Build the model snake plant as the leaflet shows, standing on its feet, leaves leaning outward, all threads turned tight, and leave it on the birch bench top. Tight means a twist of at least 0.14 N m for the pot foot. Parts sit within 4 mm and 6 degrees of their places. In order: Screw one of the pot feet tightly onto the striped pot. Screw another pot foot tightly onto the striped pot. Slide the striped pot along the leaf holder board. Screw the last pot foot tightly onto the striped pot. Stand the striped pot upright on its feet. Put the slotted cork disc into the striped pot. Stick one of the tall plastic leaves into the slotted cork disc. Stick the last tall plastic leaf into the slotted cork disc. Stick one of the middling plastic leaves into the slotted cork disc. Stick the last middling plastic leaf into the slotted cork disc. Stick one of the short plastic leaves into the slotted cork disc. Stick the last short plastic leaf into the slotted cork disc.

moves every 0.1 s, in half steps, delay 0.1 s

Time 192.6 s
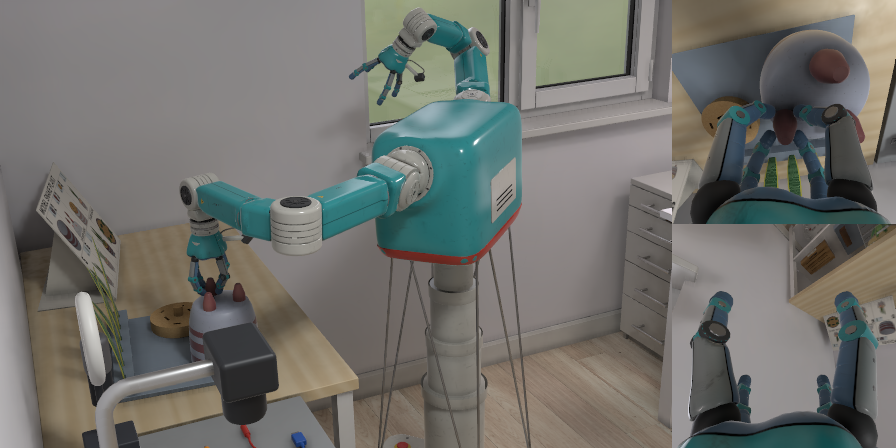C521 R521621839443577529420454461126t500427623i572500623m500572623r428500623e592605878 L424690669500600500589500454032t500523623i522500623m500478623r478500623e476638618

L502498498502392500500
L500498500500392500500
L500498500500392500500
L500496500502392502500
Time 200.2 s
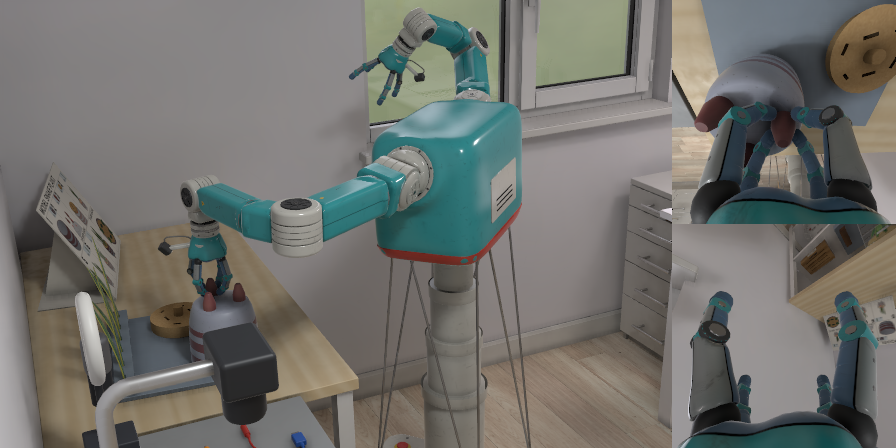C521 R521621839443577529420454461126t500427623i572500623m500572623r428500623e592605878 L425691669500600499411500545028t500520622i520500623m500479622r480500622e476639618

L502496500500490500500t500502501m500499501r498500501
L502492500500474500500i502500501r498500501
L500490500502444500500t500502501m500499501
L500494498502412500500m500499500
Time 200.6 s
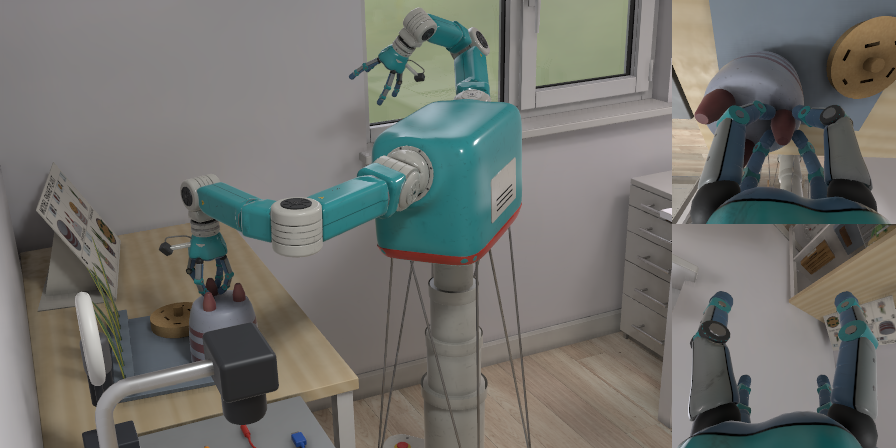C521 R521621839443577529420454461126t500427623i572500623m500572623r428500623e592605878 L425690669500600500403500524031t500522623i523500623m500478623r478500623e476638618

L500498498500396500500t500501500r499500500
L502498500500394500500
L502496500502392502500
L500496500502392502500
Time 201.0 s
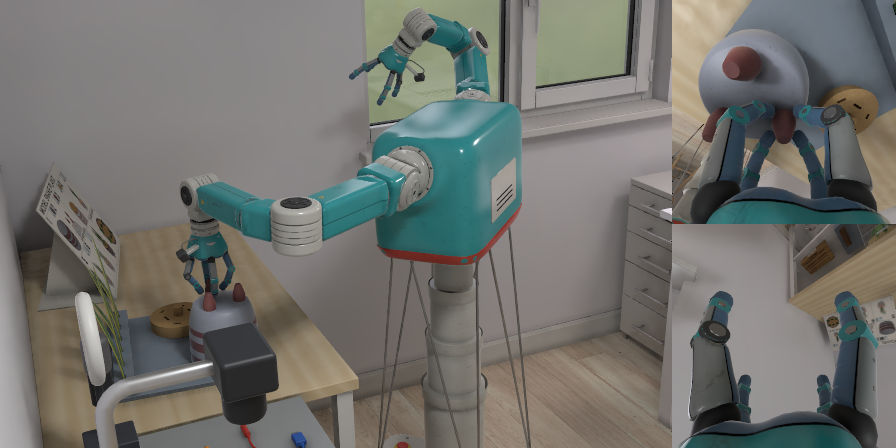C521 R521621839443577529420454461126t500427623i572500623m500572623r428500623e592605878 L425690669500600500415500447033t500523623i523500623m500477623r477500623e476638618

L500498498502392500500
L500498500500392500500
L502498500500392500500
L502498500502392500500
